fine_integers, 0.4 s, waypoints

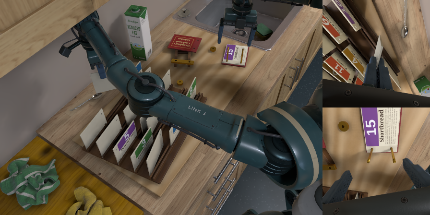R 580 -41 126, -4 15 -99, -54 -84 -11, 101. L 581 470 203, 1 0 -100, 98 -18 1, 2. Base. Camera -187 559 878, 61 -22 -76, -43 -90 -8
58040,-4124,12588,-28830,8345,1257,10111,58057,46971,20314,24097,20053,56,238,0,0,0

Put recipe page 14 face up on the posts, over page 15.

55288,715,14739,-27851,5224,2050,10111,57869,46556,20334,28886,11834,2,38,0,-22,1
